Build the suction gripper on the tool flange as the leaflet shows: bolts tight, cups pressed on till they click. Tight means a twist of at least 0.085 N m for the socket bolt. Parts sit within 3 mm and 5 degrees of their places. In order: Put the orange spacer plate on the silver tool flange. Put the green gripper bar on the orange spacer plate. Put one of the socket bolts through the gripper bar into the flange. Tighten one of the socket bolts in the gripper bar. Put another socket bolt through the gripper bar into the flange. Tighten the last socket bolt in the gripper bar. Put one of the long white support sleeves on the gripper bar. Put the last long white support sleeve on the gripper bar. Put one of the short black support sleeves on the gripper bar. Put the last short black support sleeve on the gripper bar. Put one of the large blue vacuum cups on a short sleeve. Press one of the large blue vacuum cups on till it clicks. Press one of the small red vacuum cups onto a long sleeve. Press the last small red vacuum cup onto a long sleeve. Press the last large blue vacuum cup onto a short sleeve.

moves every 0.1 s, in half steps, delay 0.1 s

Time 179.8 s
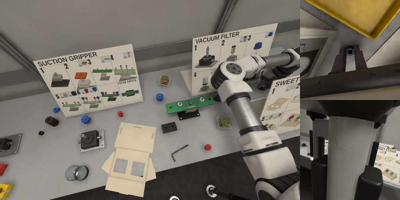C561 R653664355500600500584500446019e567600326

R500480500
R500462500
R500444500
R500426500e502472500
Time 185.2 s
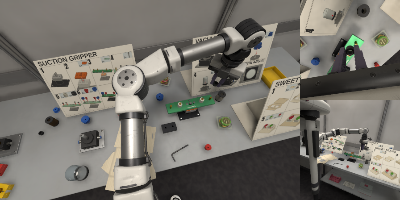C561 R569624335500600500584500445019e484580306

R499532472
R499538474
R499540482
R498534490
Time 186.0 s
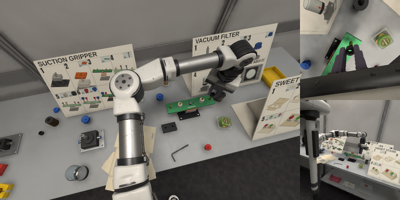C561 R568635329500600500584500445019e481586306

hold
R502508498
R504518497502500502500
R504522497
R502518498
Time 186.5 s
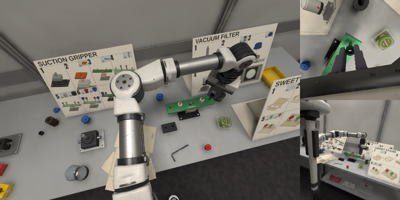C561 R569637329499600501584501445019e481586306

R502520498
R500522500
R500524500
R500522500
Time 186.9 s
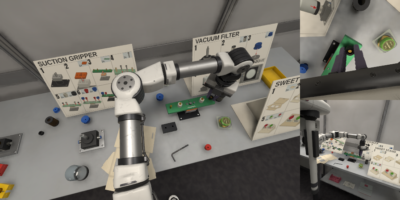C561 R569642328499600501584501445019e481589307

R500514500
hold
hold
R500502500500498500510
hold
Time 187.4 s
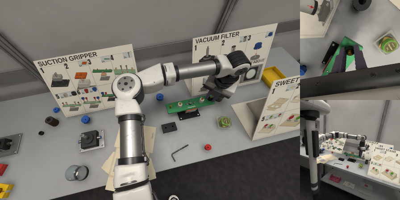C561 R569644328499600501584501445019e481590307

R500502500500500500500
hold
hold
hold
R500492500
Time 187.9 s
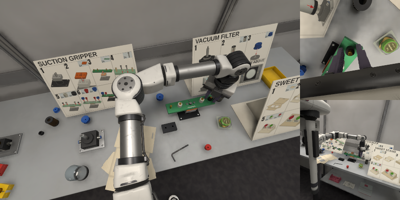C561 R569644328499600501584501446029e481590307

R500480500
R498460500500498500500
R496444499500494500500
R483438497500488500509
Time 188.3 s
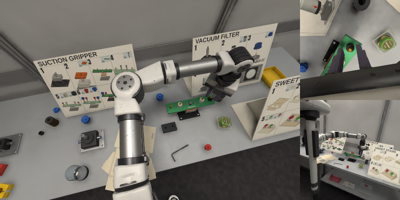C561 R568637328499600501585501447029e481586306

R462442493500482500500
R441456491500476500500
R428478487500474500500
R416496485500474500500
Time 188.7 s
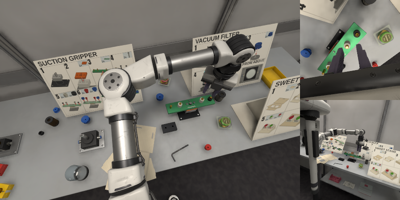C561 R558628326500600501592501461038e471581304

R403506484500470500500
R393508484498468500500
R389508482498466500500
R388508480500466500500
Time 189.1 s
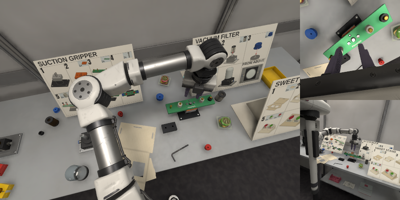C561 R540629324500600501598501479038e456581299

R388508480500466500500
R386508481500464500500
R386510481498464500500
R386510481498466500500
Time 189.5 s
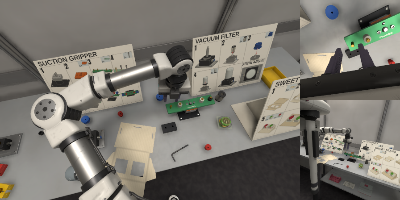C561 R516631320500600501600500504038e436582286

R386508481500466500500
R386508481500466502500
R388508480498464502500
R388510480498466500500
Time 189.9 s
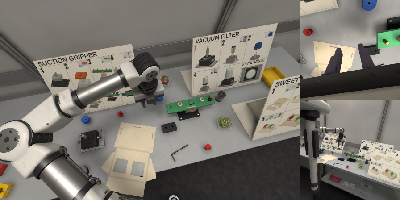C561 R493633316500600501596500528038e419584269

R386510481500466500500
R386508481500466500500
R388508480500464500500
R389510482500464500500
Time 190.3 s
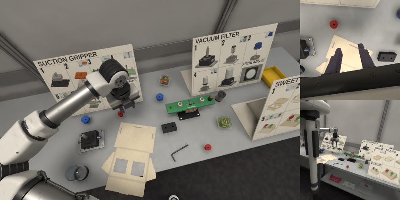C561 R467635312500600501584499554038e407588244

R387510483500466502500e478516419
R386508481500466502500
R388508480500466500500
R386508481498464500500
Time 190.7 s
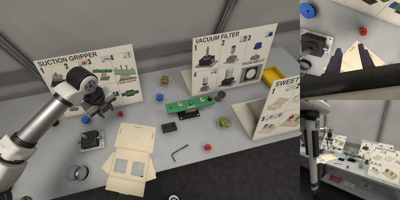C561 R444637308500600501569499573038e403591228

R386510481498466500500
R388510480500466502500
R388510480500466502500
R388508480500464500500
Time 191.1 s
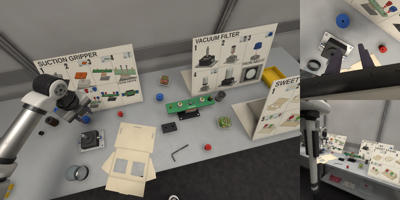C561 R421639305500600501549500587038e402592216

R386510481500464500500
R388510480500466500500
R388510480500466502500
R389508482500466502500
